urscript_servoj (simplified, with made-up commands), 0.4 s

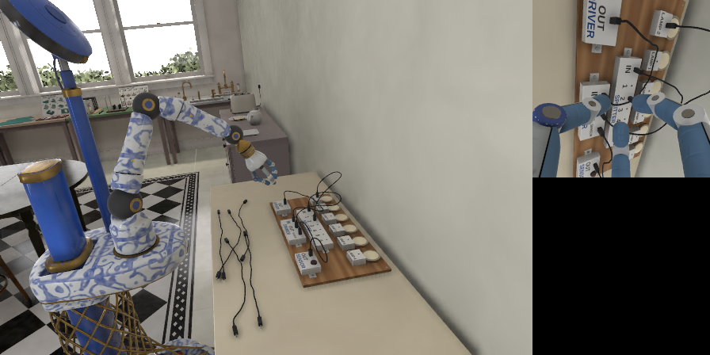R joints -53 25 -38 105 13 25 31, 593 183 207, 52 4 -85, 81 -35 48, 26, tips 0 -21 146, 18 11 147, -18 10 146. Torso joints 567. Base. Camera 417 -1109 750, 11 92 -38, 98 -15 -9
servoj([-0.9295, 0.4284, -0.6550, 1.8343, 0.2316, 0.4303, 0.5465])
rq_move(208)
set_thumb([0.000, -0.021, 0.146])
set_index([0.018, 0.011, 0.147])
set_middle([-0.018, 0.010, 0.146])
set_torso([0.567])
set_base([0.000, 0.000, 0.0000])

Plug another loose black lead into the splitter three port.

servoj([-0.9261, 0.4360, -0.5826, 1.8552, 0.5415, 0.5134, 0.8759])
set_base([0.000, 0.000, 0.0001])
